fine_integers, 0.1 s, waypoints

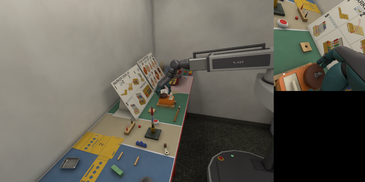R 669 -94 891, -5 -4 -100, 87 49 -6, 63, tips 15 9 122, 24 86 123, 6 86 123, -9 31 78, -18 32 70. Base. Camera 506 902 1413, 32 -84 -43, -95 -31 -9
66947,-9434,89095,-15803,-26923,966,6278,1482,857,12189,2417,8626,12316,624,8643,12319,-862,3141,7828,-1835,3232,7031,0,0,0

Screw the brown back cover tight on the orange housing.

67057,-9326,89133,-5256,-30894,849,6384,1494,838,12153,2420,8630,12315,625,8609,12321,-841,3114,7723,-1806,3276,7126,-2,37,-1
